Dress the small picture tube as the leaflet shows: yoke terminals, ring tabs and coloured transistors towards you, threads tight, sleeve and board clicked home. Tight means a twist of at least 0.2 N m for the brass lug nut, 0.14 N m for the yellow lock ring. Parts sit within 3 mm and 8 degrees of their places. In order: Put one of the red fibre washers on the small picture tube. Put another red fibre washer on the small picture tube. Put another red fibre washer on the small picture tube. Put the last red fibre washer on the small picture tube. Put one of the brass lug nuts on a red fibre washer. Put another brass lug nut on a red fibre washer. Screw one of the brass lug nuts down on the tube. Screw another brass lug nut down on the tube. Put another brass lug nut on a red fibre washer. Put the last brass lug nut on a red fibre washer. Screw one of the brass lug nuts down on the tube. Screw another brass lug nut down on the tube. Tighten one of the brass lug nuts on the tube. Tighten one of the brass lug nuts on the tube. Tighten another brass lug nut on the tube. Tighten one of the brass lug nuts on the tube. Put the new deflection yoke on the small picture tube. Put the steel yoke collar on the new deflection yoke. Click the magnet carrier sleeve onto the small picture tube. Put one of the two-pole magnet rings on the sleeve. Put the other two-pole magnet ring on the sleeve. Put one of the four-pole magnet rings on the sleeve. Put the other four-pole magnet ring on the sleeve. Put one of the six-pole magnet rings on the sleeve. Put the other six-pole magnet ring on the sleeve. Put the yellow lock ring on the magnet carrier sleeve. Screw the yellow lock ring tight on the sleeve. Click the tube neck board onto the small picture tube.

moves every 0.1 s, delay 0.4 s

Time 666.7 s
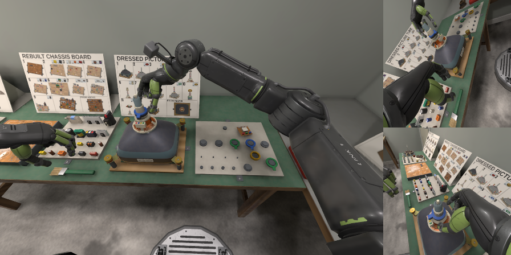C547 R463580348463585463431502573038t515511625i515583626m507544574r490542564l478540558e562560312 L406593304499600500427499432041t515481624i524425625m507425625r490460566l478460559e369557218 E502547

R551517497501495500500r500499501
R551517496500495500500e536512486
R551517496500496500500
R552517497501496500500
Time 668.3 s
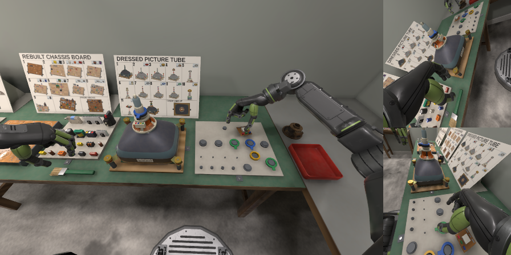C547 R548607347472586458417500555038t515511625i515583626m507544574r490540566l479539560e609575289 L406593304499600500427499432041t515481624i524425625m507425625r490460566l478460559e369557218 E502547

R514520499e501503498
R507515499
R503509500
R501505500
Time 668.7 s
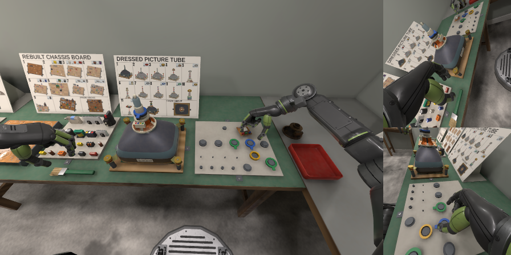C547 R563619346473587458416500554038t515511625i515583626m507544574r490540566l479539560e613579284 L406593304499600500427499432041t515481624i524425625m507425625r490460566l478460559e369557218 E502547

R501502500
hold
hold
hold
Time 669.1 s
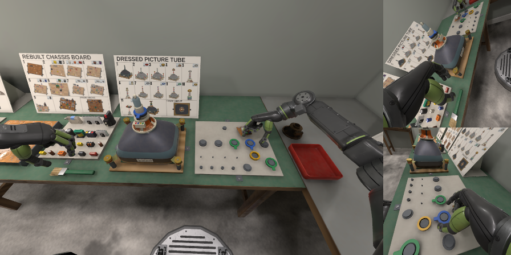C547 R566625346473587458416500554038t515511625i515583626m507544574r490540566l479539560e613581283 L406593304499600500427499432041t515481624i524425625m507425625r490460566l478460559e369557218 E502547

hold
hold
hold
hold
R500499500
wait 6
R499507500500499500500
R499514500500498500500
R499515499
R500511499
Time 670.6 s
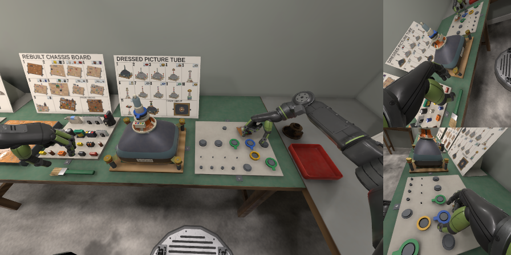C547 R566625346473587458416500554038t515511625i515583626m507544574r490540566l479539560e612581283 L406593304499600500427499432041t515481624i524425625m507425625r490460566l478460559e369557218 E502547

R501507500
R501504500t500504500i500496500
R500502500
Ri500496500
